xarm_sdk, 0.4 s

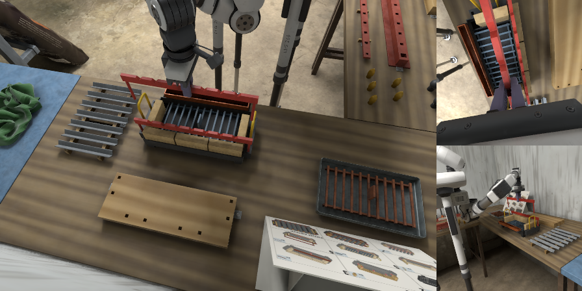R 644 1 253, 1 0 -100, 98 19 0, 9. Base. Camera 1013 267 770, -42 -22 -88, -41 91 -3
arm.set_servo_cartesian([643.6, 1.1, 252.7, 179.7, 0.3, 100.8])
arm.set_gripper_position(69)
base.move(0.0, 0.0, 0.0)

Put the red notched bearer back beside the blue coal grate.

arm.set_servo_cartesian([571.3, -7.9, 223.8, 180.0, 0.1, 100.8])
arm.set_gripper_position(0)
